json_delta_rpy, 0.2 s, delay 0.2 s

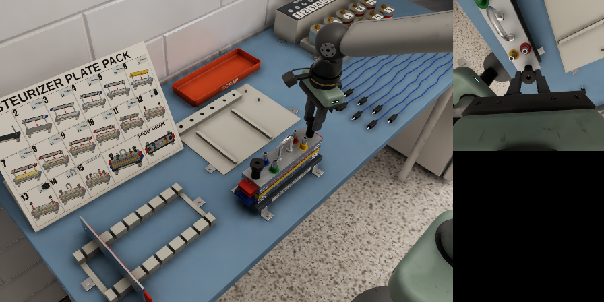R 476 119 1015, 0 0 -100, 93 -37 0, 29. Base. Camera 95 825 1724, 47 -50 -73, -70 -71 4

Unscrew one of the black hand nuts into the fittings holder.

{"arm": {"position": {"x": 0.1, "y": -0.5, "z": 0.1}, "rotation": {"roll": 0.2, "pitch": 0.1, "yaw": 24.3}, "grip": 0.01}}
